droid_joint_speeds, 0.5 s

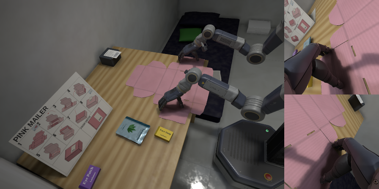R joints 10 28 -6 78 9 -73 -20, 585 -230 798, -4 -10 -99, 97 25 -7, 96, tips 15 -12 123, 21 105 124, 4 107 125, -13 107 122, -28 104 102. L joints -16 30 7 75 -27 -76 19, 586 182 796, -10 21 -97, -97 -25 5, 96, tips 15 12 123, 22 -107 124, 4 -107 125, -13 -107 121, -28 -105 102. Torso joints 565. Base. Camera 412 750 1613, 34 -56 -76, -91 -38 -14

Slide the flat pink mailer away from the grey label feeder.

[0.00, 0.03, 0.00, -0.06, 0.00, 0.02, 0.00, 0.00, 0.000, 0.000, 0.000, 0.000, -0.011, 0.003, -0.001, 0.003, 0.001, 0.000, 0.000, 0.000, 0.000, 0.000, 0.000, 0.01, 0.03, 0.00, -0.06, 0.00, 0.02, 0.01, 0.00, 0.000, 0.000, 0.000, 0.000, 0.000, 0.000, 0.000, 0.000, 0.000, 0.000, 0.000, 0.000, 0.000, 0.000, 0.000, 0.000, -0.125, 0.000, 0.000]
